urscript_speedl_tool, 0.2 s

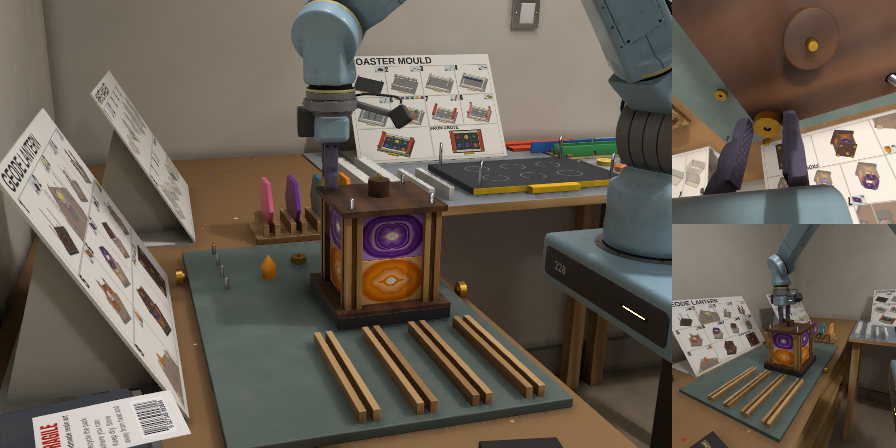R -7 225 952, 0 100 0, 10 0 -100, 30. Base. Camera 406, 0 29 96, 100 0 0

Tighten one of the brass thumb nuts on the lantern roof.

speedl(in_tool([0.033, -0.006, -0.002, -0.01, 0.00, -2.24]), a=5)
rq_move(148)
set_base([0.000, 0.000, 0.00])
